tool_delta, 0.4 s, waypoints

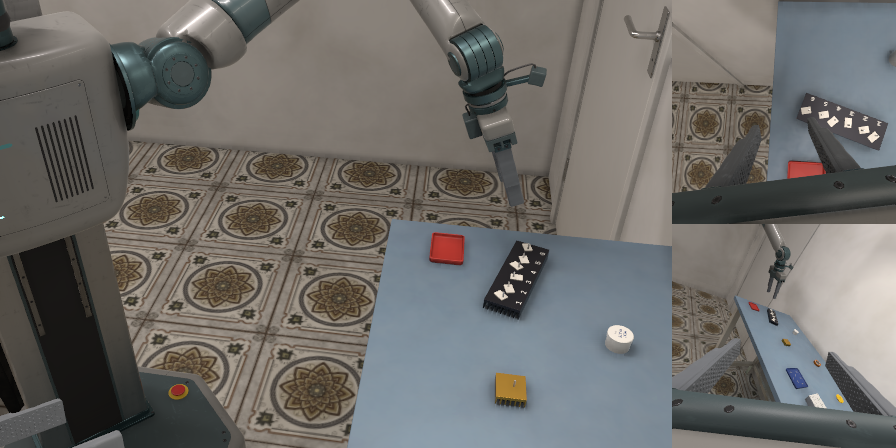R -238 528 414, 74 23 63, 65 -43 -62, 128. L 302 671 1049, 34 94 0, 2 -1 -100, 70. Camera 792, 0 58 81, 100 0 0

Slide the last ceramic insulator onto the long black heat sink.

R500500501 L494493499500499500500
